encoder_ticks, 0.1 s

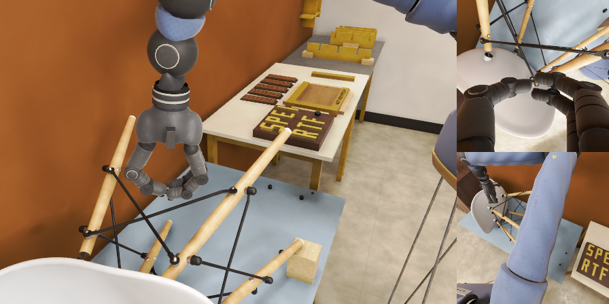R joints 110 23 -107 104 -74 9 -15, 768 -13 478, 12 4 -99, -99 -10 -12, 1, tips 0 -13 159, 15 12 160, -15 8 159. Torso joints 756. Base. Camera 686 528 889, -5 -86 -51, -100 6 0
3302,2307,833,3230,1209,2156,1879,1,0,-13,159,15,12,160,-15,8,159,756,0,0,2048

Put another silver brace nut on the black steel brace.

3281,2226,822,3150,1195,2222,1864,0,0,-10,157,15,7,158,-15,8,158,757,0,0,2048
